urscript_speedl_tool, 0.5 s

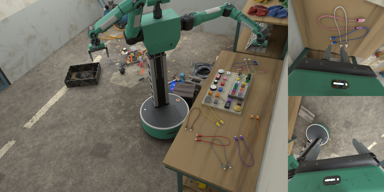R -449 961 1489, 0 100 0, -96 0 -28, 110. L 882 1284 1822, 8 98 18, -90 0 43, 30. Base. Camera 1471, -8 68 73, 99 12 0

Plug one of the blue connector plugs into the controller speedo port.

speedl(in_tool([0.000, 0.000, 0.000, 0.00, 0.00, 0.00]), a=5) # right
rq_move(0) # right
speedl(in_tool([-0.079, -0.013, 0.081, 0.41, -0.36, 1.23]), a=5) # left
rq_move(186) # left
set_base([0.000, 0.000, 0.000])
